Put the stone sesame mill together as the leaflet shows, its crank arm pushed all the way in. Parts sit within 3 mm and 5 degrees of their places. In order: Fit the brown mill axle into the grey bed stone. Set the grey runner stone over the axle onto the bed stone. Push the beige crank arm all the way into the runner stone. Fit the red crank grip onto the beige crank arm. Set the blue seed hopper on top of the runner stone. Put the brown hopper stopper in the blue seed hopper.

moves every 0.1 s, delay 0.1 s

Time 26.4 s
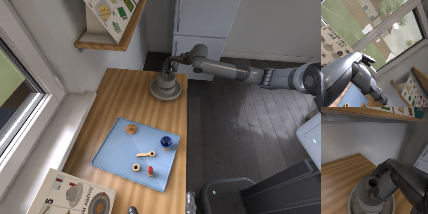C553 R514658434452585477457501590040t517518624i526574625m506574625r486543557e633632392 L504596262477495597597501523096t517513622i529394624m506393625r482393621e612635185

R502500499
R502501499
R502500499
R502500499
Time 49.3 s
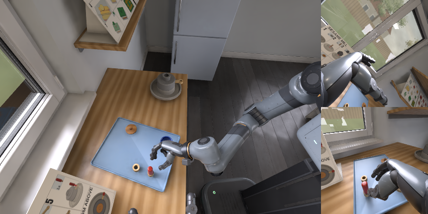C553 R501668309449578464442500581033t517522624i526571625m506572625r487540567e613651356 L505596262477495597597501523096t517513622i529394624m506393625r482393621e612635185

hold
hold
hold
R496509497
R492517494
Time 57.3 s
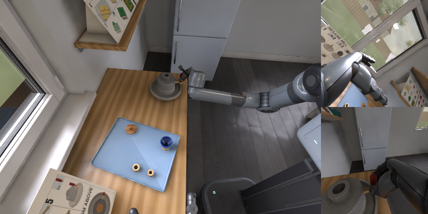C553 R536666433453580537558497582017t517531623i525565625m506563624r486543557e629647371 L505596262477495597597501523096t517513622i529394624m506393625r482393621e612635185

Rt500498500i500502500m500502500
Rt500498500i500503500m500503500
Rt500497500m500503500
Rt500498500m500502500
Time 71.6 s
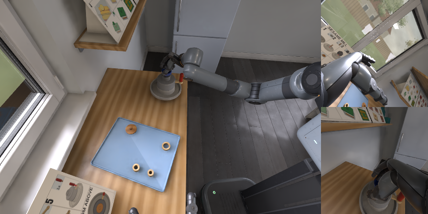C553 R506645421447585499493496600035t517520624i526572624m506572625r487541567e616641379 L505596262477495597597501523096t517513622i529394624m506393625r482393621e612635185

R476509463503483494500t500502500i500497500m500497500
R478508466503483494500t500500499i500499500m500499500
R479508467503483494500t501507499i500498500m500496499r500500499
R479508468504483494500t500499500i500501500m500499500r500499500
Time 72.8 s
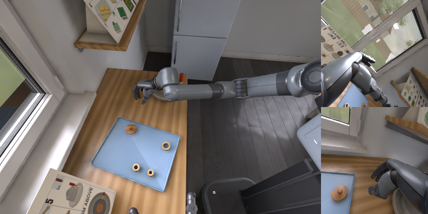C553 R478656379480597486425495566026t517526624i525569625m506569625r487541567e594634379 L505596262477495597597501523096t517513622i529394624m506393625r482393621e612635185

R477514464503483495500t500499500
R478519465503485495500
R481521469503487496500
R487521478502490497500
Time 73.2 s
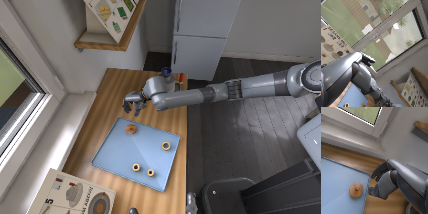C553 R468664365492599487412499547027t517525624i526569624m506569625r487540567e583631373 L505596262477495597597501523096t517513622i529394624m506393625r482393621e612635185

R493518488501493498500
R498511496
R500503500
hold
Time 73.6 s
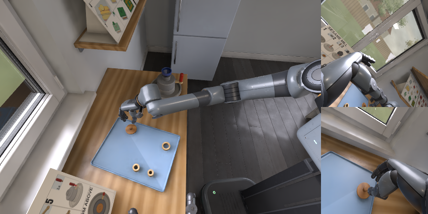C553 R466669362495599487409500542027t517525624i526569624m506569625r487540567e581630371 L505596262477495597597501523096t517513622i529394624m506393625r482393621e612635185

hold
R500510499
R500521499
R500528498
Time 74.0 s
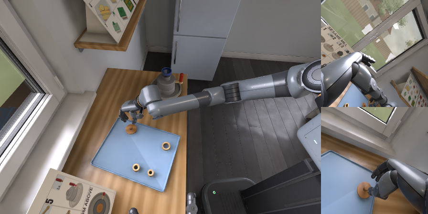C553 R466674362494599487409500542027t517525624i526569624m506569625r487540567e581631370 L505596262477495597597501523096t517513622i529394624m506393625r482393621e612635185

R500528498
R500523498
R500517498
R500509498501500500500
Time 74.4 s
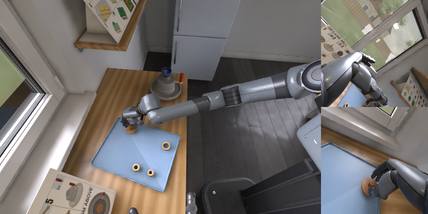C553 R466684361494599487409500542027t517525624i526569624m506569625r487540567e581633367 L505596262477495597597501523096t517513622i529394624m506393625r482393621e612635185

hold
hold
Rt500503500i500498500m500497500
Rt500505500i500496500m500495500
Rt500505500i500496500m500495500
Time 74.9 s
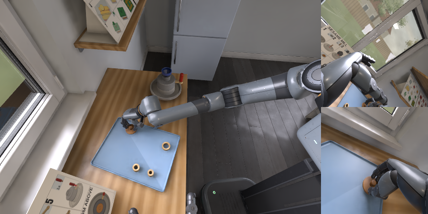C553 R466685361495599488409500542025t517526624i525568624m506567625r487540567e581633367 L505596262477495597597501523096t517513622i529394624m506393625r482393621e612635185

Rt500505500i500496500m500495500
Rt500504500i500496500m500495500
Rt500504500i500496500m500495500
Rt500505500i500496500m500495500
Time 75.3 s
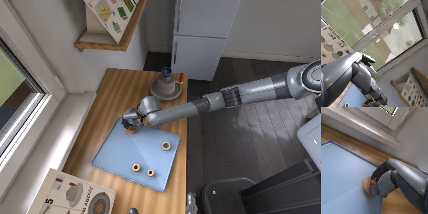C553 R466685361495599488409500542013t517532624i525563625m506561625r487540567e581633367 L505596262477495597597501523096t517513622i529394624m506393625r482393621e612635185

Rt500500499i500499500m500495500
Rt501506498i500498499m500498499r500500499
Rt501513496i500495498m500496497r500500497
hold
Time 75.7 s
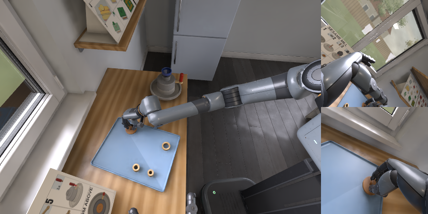C553 R466684361495599488409500542010t517533623i525561624m506558625r487540566e581633367 L505596262477495597597501523096t517513622i529394624m506393625r482393621e612635185

Rt501511497r500500497
Ri500494498m500495498r500500497
Rr500500497
Rt501511497r500500497
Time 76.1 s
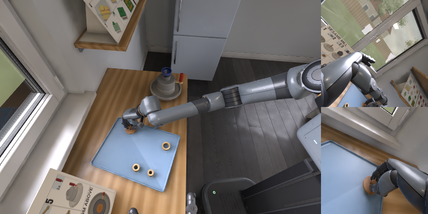C553 R466685361495599488409500542009t517535623i525561624m506558624r487541562e581633367 L505596262477495597597501523096t517513622i529394624m506393625r482393621e612635185

R500498500
R500490500t501512496i499493498r500501497
R500480501500501500500
R501467503500504500500m500494497r500501498e500494510
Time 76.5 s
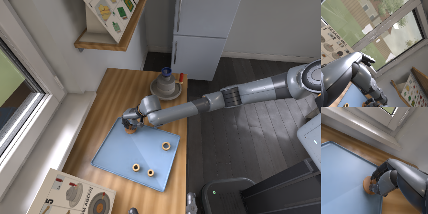C553 R466682360495599488409500542009t517535623i525561624m506559624r487541559e581633368 L505596262477495597597501523096t517513622i529394624m506393625r482393621e612635185

R503456506500506500500r500501498
R507450512500508500500t501513496i499492498m500493497
R512452519500509500500t502515495i499491497r500501499
R517457528500510499500
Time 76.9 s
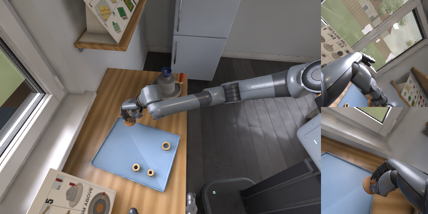C553 R468663364493599489414499550008t517535623i525561625m506558624r486542556e582630373 L505596262477495597597501523096t517513622i529394624m506393625r482393621e612635185

R521464535500511499500
R524474541500511499500
R526481545500512499500
R528487547500512499500
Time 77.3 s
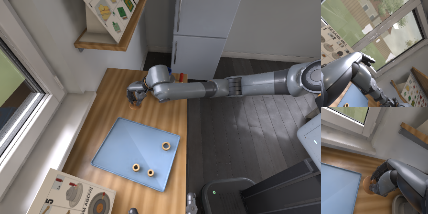C553 R478649379491599490423500564008t517535623i525561624m506558624r486543556e589629380 L505596262477495597597501523096t517513622i529394624m506393625r482393621e612635185

R529491548500512499500e523499520
R528494547500512500500e523498518
R528494547501512500500
R528493547501512499500
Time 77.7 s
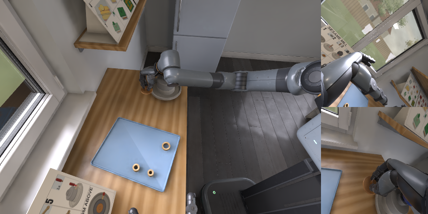C553 R491645399489599492435500576008t517535623i525561624m506558624r486543556e599629388 L505596262477495597597501523096t517513622i529394624m506393625r482393621e612635185

R529493547500512499500
R528493547500511499500
R528494546501509500500
R527495544501508500500
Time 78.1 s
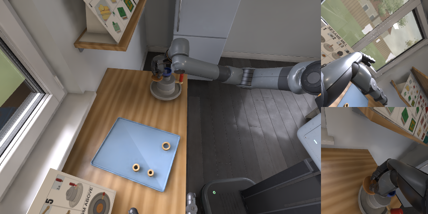C553 R504642419489599494449500586008t517535623i525561624m506558624r486543556e608628392 L505596262477495597597501523096t517513622i529394624m506393625r482393621e612635185

R525496540500507499500
R518501529500505499500
R510506516500503500500e509499504
R504506507
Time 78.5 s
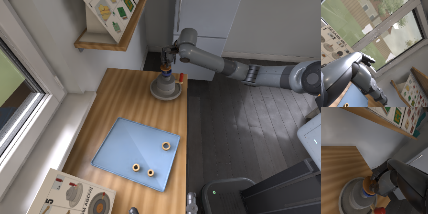C553 R513642433488599494457500590008t517535623i525561624m506558624r486543556e613628394 L505596262477495597597501523096t517513622i529394624m506393625r482393621e612635185

hold
R500500500501500500500
hold
hold
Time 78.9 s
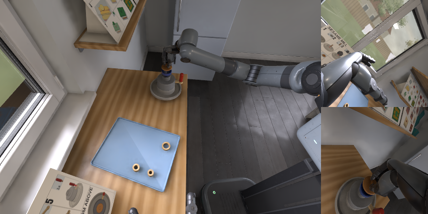C553 R514643434488599495457499590008t517535623i525561624m506558624r486543556e613628394 L505596262477495597597501523096t517513622i529394624m506393625r482393621e612635185

R500501500
R500503499501500500500
R500504497502500500500
R501505497503500501500
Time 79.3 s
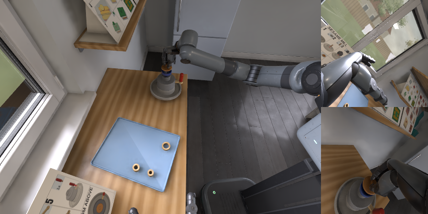C553 R514644434488599497457498590008t517535623i525561624m506558624r486543556e614628394 L505596262477495597597501523096t517513622i529394624m506393625r482393621e612635185

R501505497
R500505498
R500505499
R500505500
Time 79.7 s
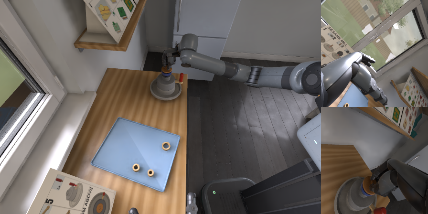C553 R514646433487599498457496590008t517535623i525561624m506558624r486543556e615629393 L505596262477495597597501523096t517513622i529394624m506393625r482393621e612635185

R500505500
R500505500
R500504500
R501503500
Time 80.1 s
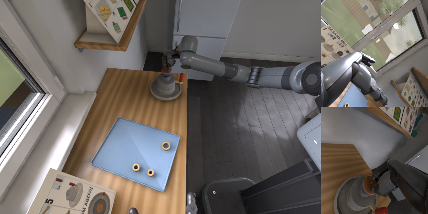C553 R514648433487599499457496590008t517535623i525561624m506558624r486543556e615630393 L505596262477495597597501523096t517513622i529394624m506393625r482393621e612635185

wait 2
R500502501t501510497i500494498m500495498
R500500501t500503499i500498499m500499499
Rt500499500i500501500m500501500
Rt500499500i500501500m500501500
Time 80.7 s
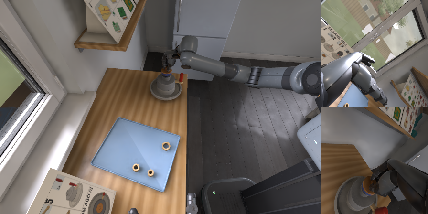C553 R514648433487599498457496590009t517534623i525562624m506559624r486543556e615630393 L505596262477495597597501523096t517513622i529394624m506393625r482393621e612635185

Rt500498500i500502500m500502500
Rt500498500i500502500m500503500
Rt500494500i500505500m500508500r500499502
Rr500499505
Ri500502500r500499505
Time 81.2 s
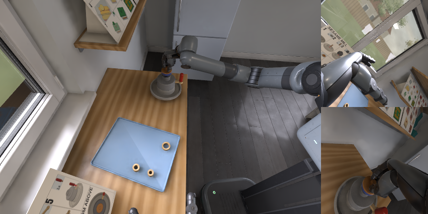C553 R514648433488599498457496590020t517529623i525566624m506565624r487542557e615630393 L505596262477495597597501523096t517513622i529394624m506393625r482393621e612635185

R500498499t500497500i500501500m500502500r500499505
R501488499t500492500i501506500m500507500r500499505
R505477497500500502500t500487500i501512500m500512500r500499505
R519473486496500506500t500484500i501516500m500516500
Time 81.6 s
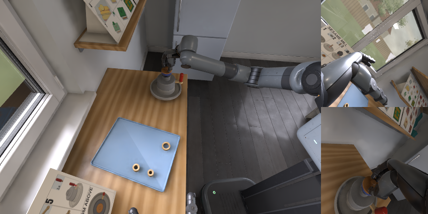C553 R514644433487599498458496590032t517523623i526571624m506571624r487541564e616629393 L505596262477495597597501523096t517513622i529394624m506393625r482393621e612635185

R533475477492500511500
R540477474491500515500
R541478474490500516500e542519480
R539479474490500515500
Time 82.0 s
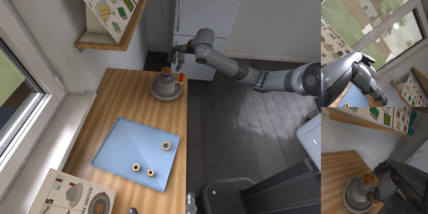C553 R527634423469594489458497591059t517509623i527585624m506585624r487540567e631637387 L505596262478495597597501523096t517513622i529394624m506393625r482393621e612635185

R536481475491499513500
R528486480493499510500
R520490486495500506500
R510495493
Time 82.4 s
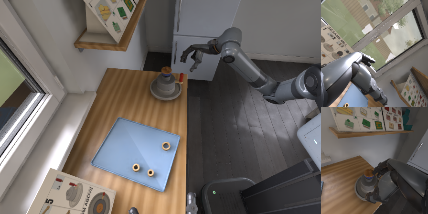C553 R540626412453586479457499590059t517509623i527585624m506585624r487540567e642642377 L505596262478495597597501523096t517513622i529394624m506393625r482393621e612635185

R503498498
hold
hold
hold
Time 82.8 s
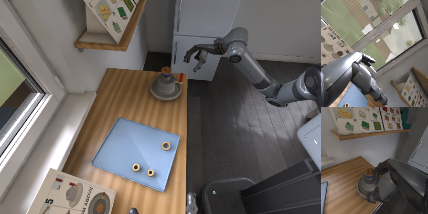C553 R541625411452585478458500591059t517509623i527585624m506585624r487540567e642642376 L505596262477495597597501523096t517513622i529394624m506393625r482393621e612635185

hold
hold
hold
hold
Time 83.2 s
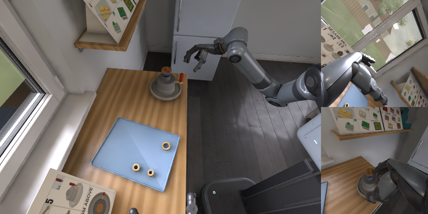C553 R541625411452585478458500591059t517509623i527585624m506585624r487540567e642642377 L505596262477495597597501523096t517513622i529394624m506393625r482393621e612635185

hold
hold
hold
hold
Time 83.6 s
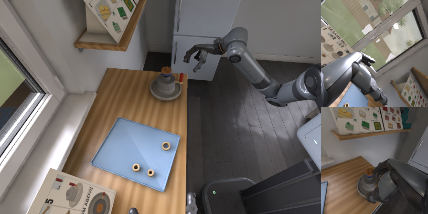C553 R541625411452585478458500591059t517509623i527585624m506585624r487540567e642642377 L505596262477495597597501523096t517513622i529394624m506393625r482393621e612635185

hold
hold
hold
hold
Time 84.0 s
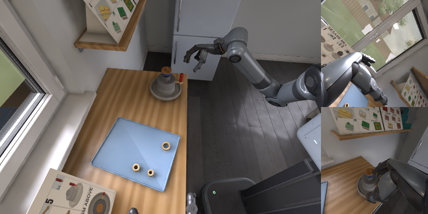C553 R541625411452585478458500591059t517509623i527585624m506585624r487540567e642642377 L505596262477495597597501523096t517513622i529394624m506393625r482393621e612635185

done
